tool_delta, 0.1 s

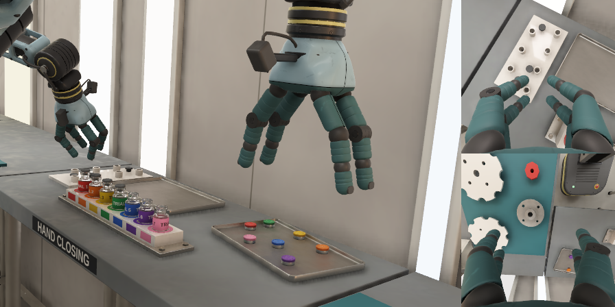R 85 118 597, 0 100 0, -70 0 71, 112, tips 19 -66 131, 19 66 131, -19 66 131, -19 -66 131. L -305 243 1259, 18 88 43, 93 -1 -38, 27, tips 19 21 132, 19 -22 131, -19 -22 131, -19 21 131. Base. Camera 332, 1 18 98, 100 -7 0

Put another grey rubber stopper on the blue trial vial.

R500500500500500500500 L519454536506504491501t500500500i500500500m500500500r500500500 B500500500
